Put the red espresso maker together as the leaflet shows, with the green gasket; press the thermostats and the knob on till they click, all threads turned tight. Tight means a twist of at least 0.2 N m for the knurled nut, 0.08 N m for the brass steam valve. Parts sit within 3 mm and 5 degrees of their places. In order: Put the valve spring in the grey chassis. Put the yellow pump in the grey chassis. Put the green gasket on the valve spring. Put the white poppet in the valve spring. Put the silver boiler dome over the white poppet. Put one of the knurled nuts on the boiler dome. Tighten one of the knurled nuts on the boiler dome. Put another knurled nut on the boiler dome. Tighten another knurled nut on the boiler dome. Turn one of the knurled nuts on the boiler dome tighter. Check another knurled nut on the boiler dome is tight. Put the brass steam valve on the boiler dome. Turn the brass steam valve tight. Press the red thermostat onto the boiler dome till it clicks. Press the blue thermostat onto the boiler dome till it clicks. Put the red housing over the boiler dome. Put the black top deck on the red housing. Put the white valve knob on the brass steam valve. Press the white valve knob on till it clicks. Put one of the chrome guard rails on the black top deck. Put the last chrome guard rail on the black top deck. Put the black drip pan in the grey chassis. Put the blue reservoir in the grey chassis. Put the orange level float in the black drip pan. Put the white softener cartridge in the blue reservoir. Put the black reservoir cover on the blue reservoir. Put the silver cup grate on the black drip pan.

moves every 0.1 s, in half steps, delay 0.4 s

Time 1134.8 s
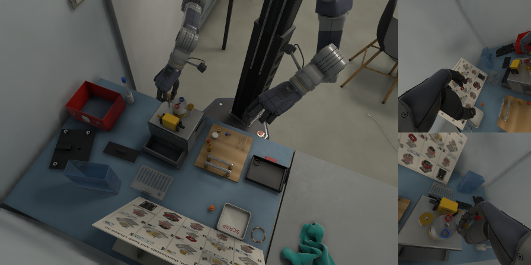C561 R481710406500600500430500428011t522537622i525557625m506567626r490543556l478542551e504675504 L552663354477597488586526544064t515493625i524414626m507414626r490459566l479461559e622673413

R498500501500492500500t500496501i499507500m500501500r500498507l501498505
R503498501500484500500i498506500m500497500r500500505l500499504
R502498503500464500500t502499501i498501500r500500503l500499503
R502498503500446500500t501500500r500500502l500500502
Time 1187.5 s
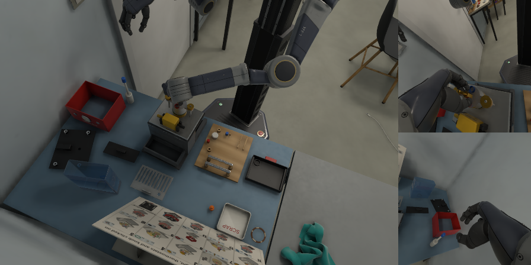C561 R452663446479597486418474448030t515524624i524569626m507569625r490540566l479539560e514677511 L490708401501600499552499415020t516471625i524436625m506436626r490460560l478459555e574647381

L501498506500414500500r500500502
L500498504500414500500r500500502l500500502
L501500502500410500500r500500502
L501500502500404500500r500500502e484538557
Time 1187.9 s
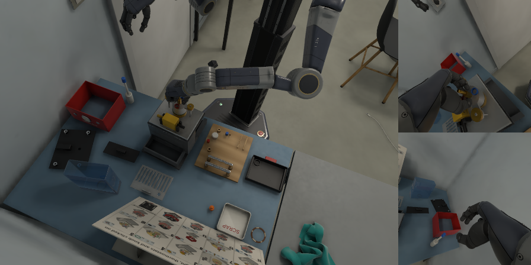C561 R452663446478597486418474448030t515524624i524569626m507569625r490540566l479539560e514677511 L491708402500600500593500462020t515471624i524436625m506436626r490460563l479461558e591656382

L501500502499398498500
L503502501499396498500
L503504501499394498500e425498534
L503502501498394497500
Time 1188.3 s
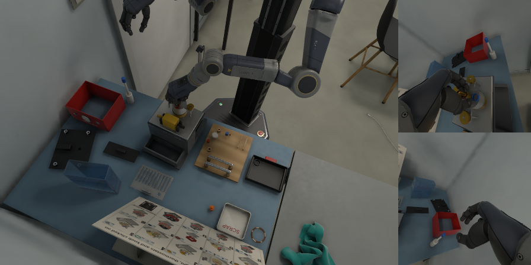C561 R452663446478597486418474448030t515524624i524569626m507569625r490540566l479539560e514677511 L490707402499600501592500539020t515471624i524436625m506436626r490460565l479461560e593666394

L503498501498404497500
L504500502499444498500
L504500502499482498500
hold
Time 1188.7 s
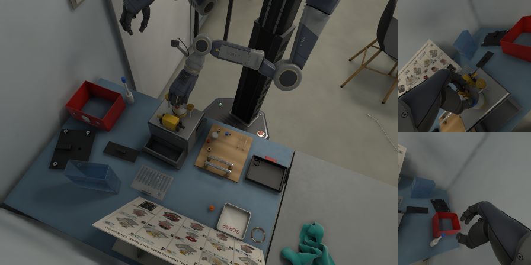C561 R452663447478597486418474448030t515524624i524569626m507569625r490540566l479539560e514677511 L490707402499600501545500589020t515471624i524436625m506436626r490460566l479461560e578666402

hold
hold
hold
Lt500495500i499504501m501506500
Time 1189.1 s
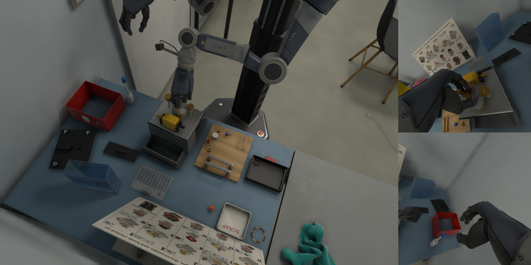C561 R452663447478597486418474448030t515524624i524569626m507569625r490540566l479539560e514677511 L490707402499600500521500598020t515471624i524436625m506436626r490460566l479461560e571665405

hold
Lt500495500i500505500m500506500
L503498501500502500500t500495500i500507499m500501499
L503498501500508500500t500495500i500507500
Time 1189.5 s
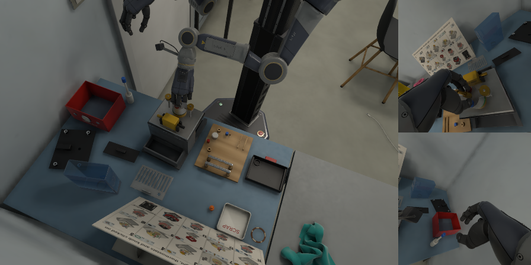C561 R452663447479597486418474448030t515524624i524569626m507569625r490540566l479539560e514677511 L490707402500600500521500598016t515469625i524437626m506438626r490460566l479461560e571664405

L503500501500520500500t499500500
L504500500500554500500t500497499i500501499m500502499e547510478
L504500500500588500500t500493498i499502498m500504499r500500499l500500499
L506500499500602500500t501488496i499504498m499506498r500500497l501500497e582514470
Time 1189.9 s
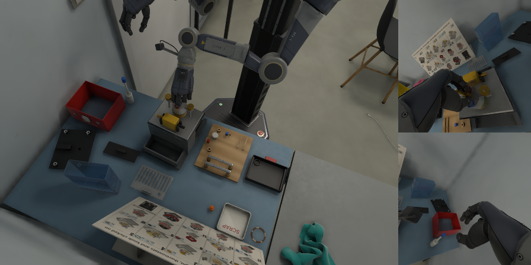C561 R452663447479597486418474448030t515524624i524569626m507569625r490540566l479539560e514677511 L490707402500600500526500597008t515465625i524444626m507440626r490460566l479461560e572665405

L506498499501604502500t500486496i499505498
L503498498501604502500t500487496r500500497l501499497e555486455
L503498498500604500500t499489496i499506498r500500497l501499497
L502498496500598500500m500506498
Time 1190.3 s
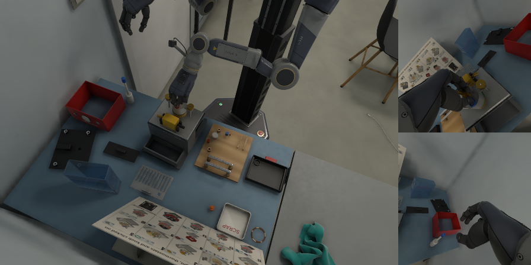C561 R452663447479597486418474448030t515524624i524569626m507569625r490540566l479539560e514677511 L490707402501600500573500568007t516464625i524444625m507441625r490460565l479461559e586667399

L501500497501590502500r500500497l500500498
L501498497501588502500i499503499r500499497l500500498
L500498496501586502500
L500498496502588499500t498489496r500499498l500499498
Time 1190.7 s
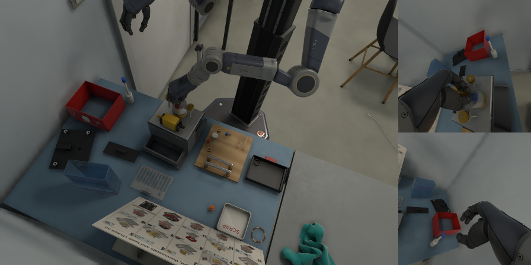C561 R452663446478597486418474448030t515524624i524569626m507569625r490540566l479539560e514677511 L491708402501600499600499497005t517463624i524446625m506441625r490460561l479460555e593661388

L498498497502594499500
L498498497501598502500
L497498499501602502500t497489497r500499498l500499499
L496498500500594500500
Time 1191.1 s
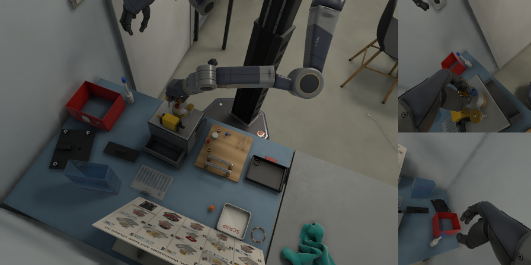C561 R452663446478597486418474448030t515524624i524569626m507569625r490540566l479539560e514677511 L491708402501600499570499429005t517463624i524445625m506441625r490459558l479460553e586652380

L497496502503556501500e429460524
hold
L498496504500502500500t496489496r499499500
hold
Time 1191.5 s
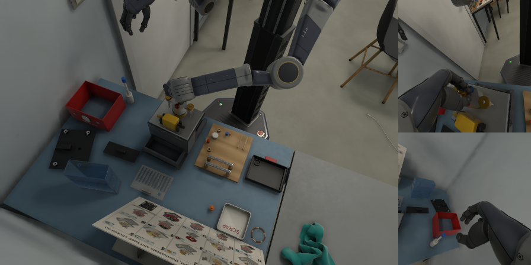C561 R452663446478597486418474448030t515524624i524569626m507569625r490540566l479539560e514677511 L491708401500600500508500400005t517463625i524445625m506441625r490458556l478459551e565642383

hold
L501498502
hold
Lt495490496
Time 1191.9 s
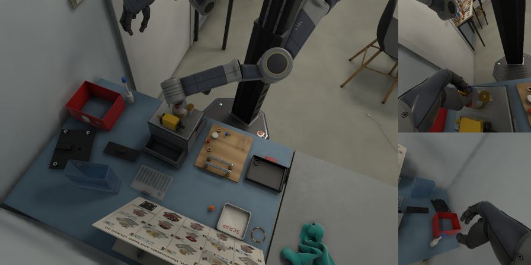C561 R452663446478597486418474448030t515524624i524569626m507569625r490540566l479539560e514677511 L491708401500600500505500400005t517463624i524445625m506441626r490457556l478459551e562640384

hold
Lt497492497m500505498
L498498504t500497499i500501499m500502499
L496498505t501501500i500499500m500499500
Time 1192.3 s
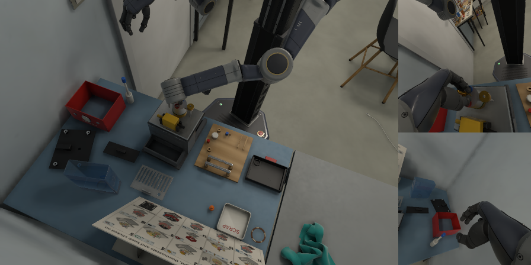C561 R452663446478597486418474448030t515524624i524569626m507569625r490540566l479539560e514677511 L491708401500600500505500400005t516463624i524445625m506441626r489457556l478459551e562640384

Lt501502500i500497500m500498500
L498498504500498500500t500503500i500496500m500496500
L498498504500492500500t500504500i500496500m500495500
L499498503500480500500t498506500i500493500m500497500r500501502l500501502
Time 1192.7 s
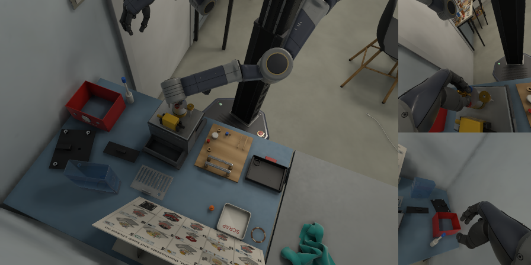C561 R452663446478597486418474448030t515524624i524569626m507569625r490540566l479539560e514677511 L491708401500600500505500400007t516464624i524445625m506440626r489457556l478459551e562640384

L503498501498446501500r500502506l501502505
L506500499498414501500r500501504l500501504e596542471
L507498501500400500500t499500500r500501503
L506498503501400502500r500500502l500500502
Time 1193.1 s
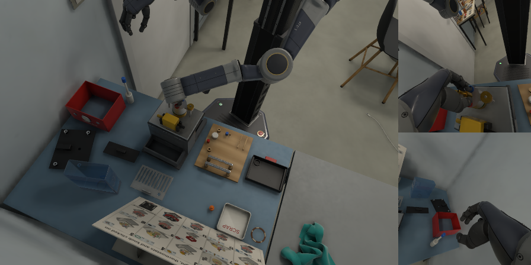C561 R451663446479597486418474448030t515524624i524569626m507569625r490540566l479539560e514677511 L490708402500600500513500401017t517469625i524439625m506435626r489457556l478459552e564641384

L503498505501406502500e572554521
L500498504500410500500r500500502
L499498503500412500500r500500502l501500502
L500498504500412500500r500500502
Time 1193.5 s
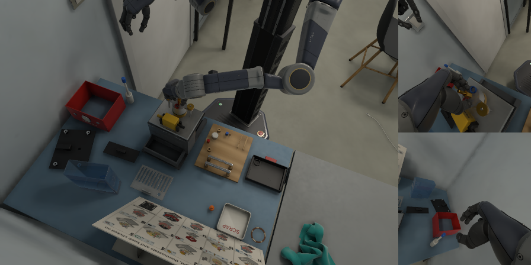C561 R452663446478597486418474448030t515524624i524569626m507569625r490540566l479539560e514677511 L491708401500600499574499433021t515471625i524435625m506435626r490459561l478460556e585651380

L502500503500408500500r500500502
L501500502500402500500
L503502501499396498500r500501501l500501501
L503502501499394498500r500501501e441510543
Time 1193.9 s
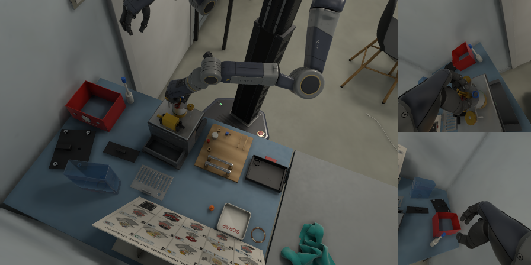C561 R452663446479597486418474448030t515524624i524569626m507569625r490540566l479539560e514677511 L491707402500600500600500495021t515471625i524435625m506435626r490459564l478460558e594661388

L503502501499396498500
L500500500498396497500
L501502502498408497500
L504500502499448498500
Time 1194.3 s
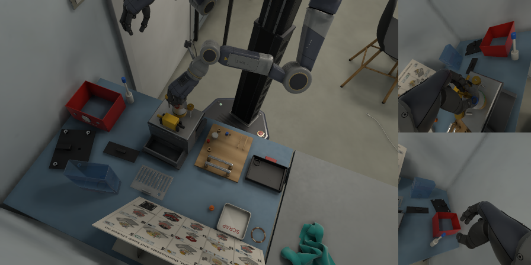C561 R452663447478597486418474448030t515524624i524569626m507569625r490540566l479539560e514677511 L490707402499600501568500573021t515471625i524435625m506435626r490460566l478461560e587668400

L506498503499484498500
hold
hold
L503500501
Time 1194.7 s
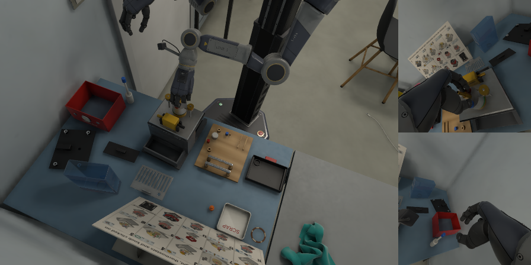C561 R451663447479597486418474448030t515524624i524569626m507569625r490540566l479539560e514677511 L490707402499600500521500598021t515471625i524435625m506435626r490460566l478461560e572665406

hold
Lt500494500i499504501m500506500
hold
Li500505500m501506500
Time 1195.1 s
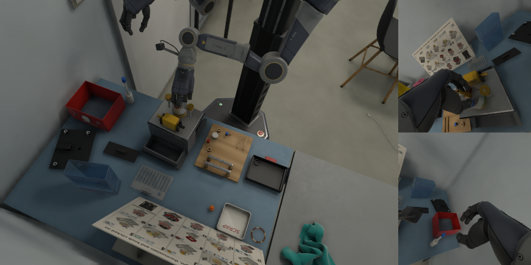C561 R452663446478597486418474448030t515524624i524569626m507569625r490540566l479539560e514677511 L491707402500600500521500598021t515471625i524435625m506435626r490460566l478461560e572665406

Lt500495500i500507500m500501500
L503500501500504500500t500500499i500507499
L503500501500510500500i500507499e506498490
L503500501500528500500t500495498i499502498m500505498
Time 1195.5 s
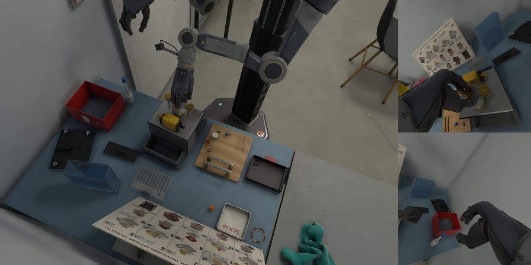C561 R452663447479597486418474448030t515524624i524569626m507569625r490540566l479539560e514677511 L490707402500600500521500598011t515466625i524440626m506440626r490460566l478461560e572665406

L503500501500564500500t501490498i499502499m500507498r500499498l501499498
L504498500500594500500t501489498m500506498r500500497
L504498500501604502500i499502499l501499497e580512471
L503498501501604502500t499490497i499504499r500500497
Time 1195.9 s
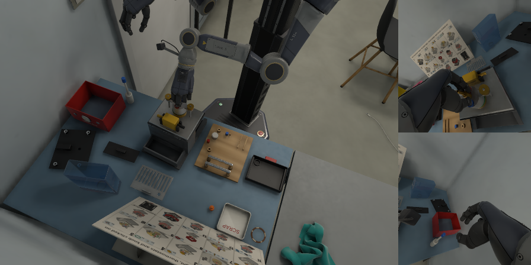C561 R451663447479597486418474448030t515524624i524569626m507569625r490540566l479539560e514677511 L490708402500600500538500592008t515465624i524444625m506441626r490460566l478461560e574665404

L502498499500604500500t499489496m500507497r500500497l501500498e546480451
L500500500500602500500i499505498l500500498
L502500499500596500500r500500497l500500498
L503500501500592500500m500506497l500500498
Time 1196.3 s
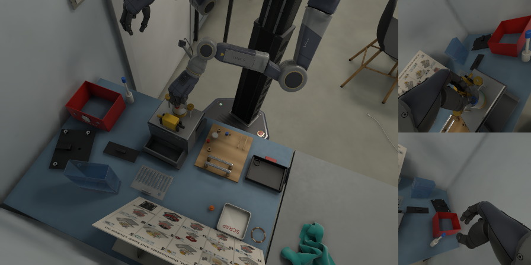C561 R452663446478597486418474448030t515524624i524569626m507569625r490540566l479539560e514677511 L491707402500600500593499538007t516464624i524443625m506441626r490460562l479460557e591668398

L502500499500592500500t498488496r500499497l500499498
L502498499502592499500
L500498500502594499500i499504499r500499498l500499498
L500500500500600500500
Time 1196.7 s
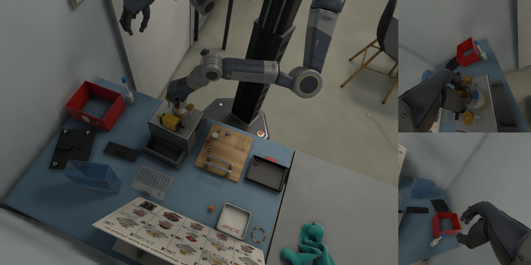C561 R452663446478597486418474448030t515524624i524569626m507569625r490540566l479539560e514677511 L491708402501600499597499474006t516464624i524444625m506442626r490460560l479460554e592659385

L500498500500604500500
L498498501502604499500t498489496r500499499l500499499
L499498503502574499500
L499496503502532499500
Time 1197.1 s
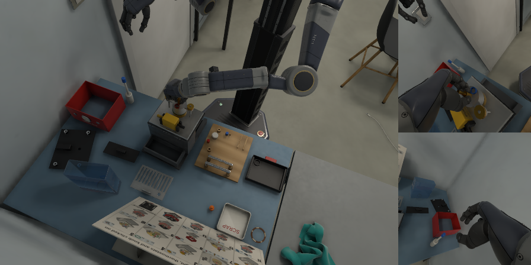C561 R452663446478597486418474448030t515524624i524569626m507569625r490540566l479539560e514677511 L491708401500600499547499411006t516463624i524443625m506441626r490459557l478459552e579649381

L500496504t497490497r500499499
hold
hold
Lt497491497
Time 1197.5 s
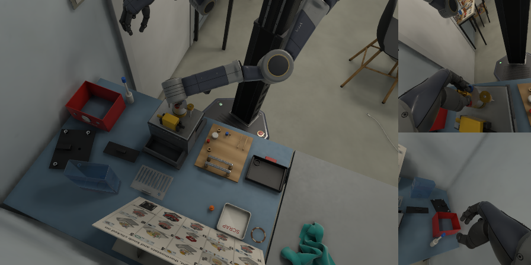C561 R452663446479597486418474448030t515524624i524569626m507569625r490540566l479539560e514677511 L491708401500600500505500400006t516463624i524443625m506441626r490458556l478458551e562641385

Lt499496499i500502499m500503499
Lt500501500i500499500m500499500
Lt500502500i500498500m500498500
Lt500503500i500497500m500497500
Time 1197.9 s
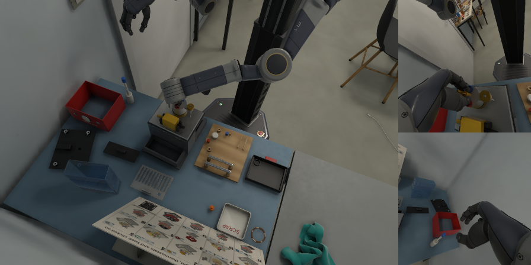C561 R452663446478597486418474448030t515524624i524569626m507569625r490540566l479539560e514677511 L491708401500600500505500400007t516464624i524443625m506441626r490457556l478458551e562641385

Lt500503500i500496500m500496500
Lt499505500i499494500m500496500r500501502l500501501
Lt499503500r500502506l501502505
Lt499502500i500497500r500501505l500501503
Lr500501503l501502505
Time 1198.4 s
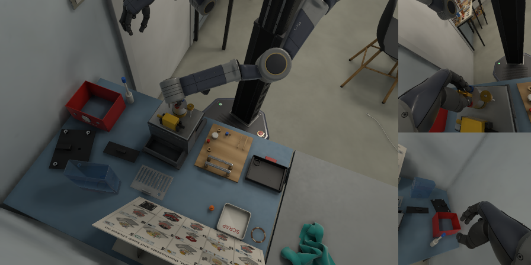C561 R452663446479597486418474448030t515524624i524569626m507569625r490540566l479539560e514677511 L490707402500600500505500400013t516467625i524440625m506438626r490457556l478458551e561641385

Li500501500r500500502l501501504
Lr500500502
L503500501r500500502
L503500501500494500500r500500502l500500502
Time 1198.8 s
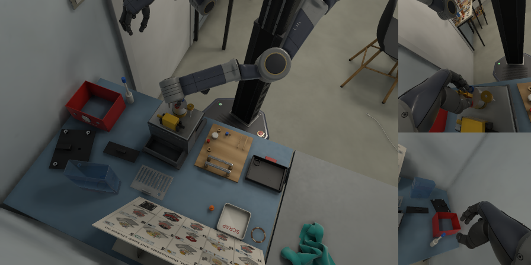C561 R452663446479597486418474448030t515524624i524569626m507569625r490540566l479539560e514677511 L490707402500600500505500400020t515470625i524435625m506435626r490459561l478460556e561641385

L503498501500486500500r500500502e515502489
L504500500498458501500r500500502l500500501
L504500500498420501500r500500502
L505498502500402500500e603546478
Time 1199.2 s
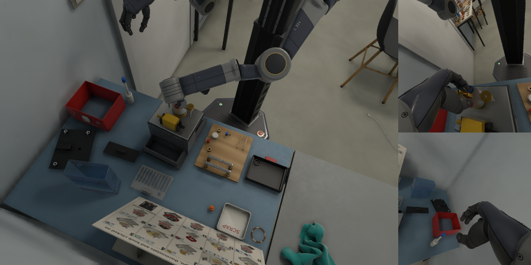C561 R452663447479597486418474448030t515524624i524569626m507569625r490540566l479539560e514677511 L490708402500600500508500400020t515470625i523436626m506435626r490459564l479461559e562641385

L505496502500400500500
L504498502501404502500
L500498504501412502500
L500498504500416500500
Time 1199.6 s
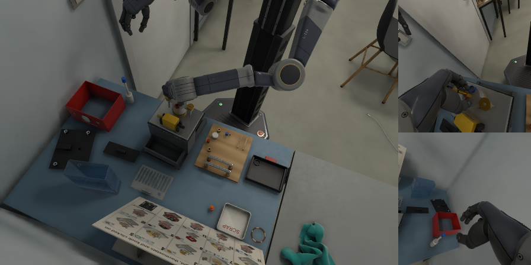C561 R452663446479597486418474448030t515524624i524569626m507569625r490540566l479539560e514677511 L491708401501600499555499417020t515470625i523436626m506435626r490459566l479461560e578649380

L500500504500414500500
L501500502500412500500
L501498502500408500500
L501500502500400500500e474536559
